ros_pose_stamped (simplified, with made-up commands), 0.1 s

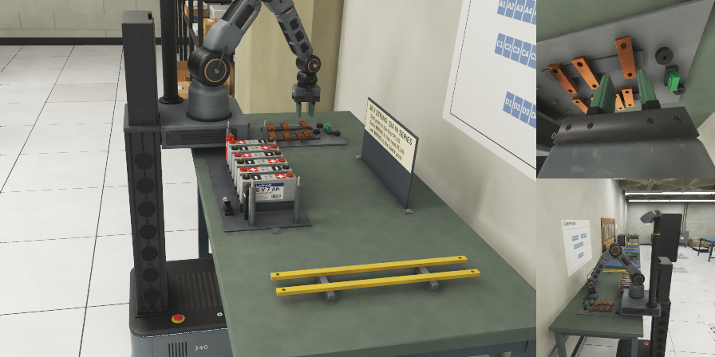R 432 112 75, 0 0 -100, 100 -3 0, 36. Base. Camera -141 -1825 739, 20 88 -42, 98 -21 4
pose: {position: {x: 0.4321, y: 0.1117, z: 0.0753}, orientation: {x: -0.718, y: -0.696, z: 0.001, w: 0.000}}
gripper: {position: 0.0359}
base: {forward: 0.0000, left: 0.0000, turn_left: 0.000}

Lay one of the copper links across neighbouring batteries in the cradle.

pose: {position: {x: 0.4365, y: 0.1211, z: 0.0682}, orientation: {x: -0.709, y: -0.705, z: 0.002, w: 0.000}}
base: {forward: 0.0001, left: 0.0000, turn_left: 0.000}
